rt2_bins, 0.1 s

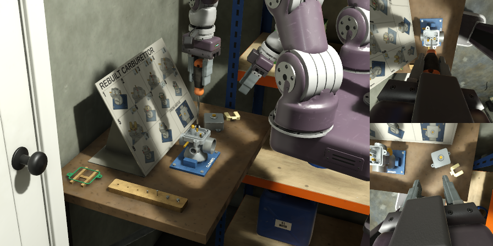R 401 -259 176, 45 22 -87, 43 -90 -1, 51. L 435 -34 272, 0 1 -100, -100 3 0, 33. Base. Camera -231 1104 852, 46 -74 -48, -84 -54 3

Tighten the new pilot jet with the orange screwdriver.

0 128 128 128 128 128 128 118 129 128 128 127 128 82 193 128 128 128
